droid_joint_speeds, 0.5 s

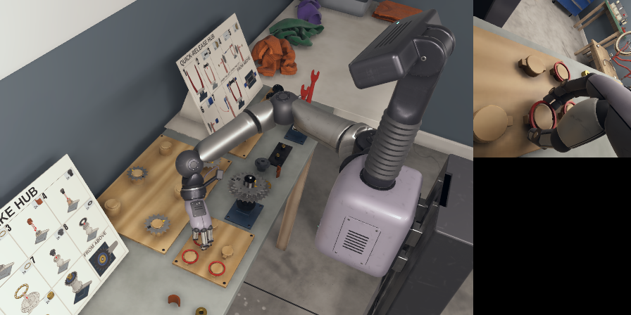R joints 85 28 76 90 -56 -66 -86, 400 32 846, 0 0 -100, -72 70 0, 36, tips 13 16 105, 20 63 105, 6 64 105, -8 34 52. Torso joints 766. Base. Camera 70 747 1816, 26 -71 -66, -90 -43 10

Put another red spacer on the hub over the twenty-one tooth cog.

[0.09, 0.02, 0.03, 0.06, 0.05, -0.05, 0.06, 0.74, 0.000, -0.004, 0.002, 0.001, 0.002, 0.001, 0.000, 0.003, 0.000, 0.000, 0.002, -0.007, 0.000, 0.000, 0.000, 0.000]
